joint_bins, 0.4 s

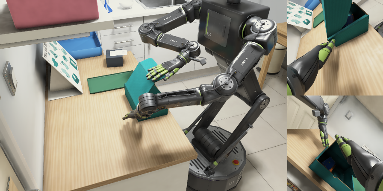R joints 72 13 -101 127 6 -107 100, 407 31 947, 43 3 -90, 90 10 43, 29, tips 56 104 74, 27 143 98, 4 153 101, -18 144 97, -41 128 78. L joints 63 20 -57 46 85 -77 -72, 588 147 835, -1 11 -99, -5 99 11, 28, tips 56 -104 74, 27 -141 101, 4 -153 102, -17 -145 97, -40 -123 85. Torso joints 436. Base. Camera 919 864 1589, -35 -73 -59, -89 45 -3

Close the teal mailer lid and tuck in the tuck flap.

152 127 200 76 230 141 86 77 129 128 128 128 129 127 128 128 128 128 128 128 129 124 134 128 128 128 128 128 128 128 76 128 128 128 128 126 125 128 128 128 128 128 128 128 128 128 128 128 128 128
